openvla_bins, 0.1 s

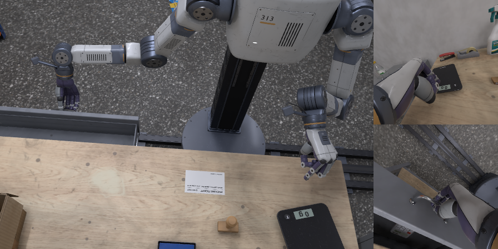R -475 -46 1338, -7 99 -11, -7 11 99, 0, tips 14 48 120, 21 53 124, 4 49 122, -12 52 121, -28 60 109. L 345 147 1013, -22 85 48, -44 -53 73, 0, tips 22 -44 80, 17 -48 125, 6 -43 74, -10 -40 66, -22 -38 60. Camera 1922, 8 -50 -86

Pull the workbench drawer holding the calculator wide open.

129 111 138 128 128 128 0 128 128 128 128 128 128 128 128 128 128 128 128 128 128 128 128 128 128 128 128 128 0 128 128 128 128 128 128 128 128 128 128 128 128 128 128 128
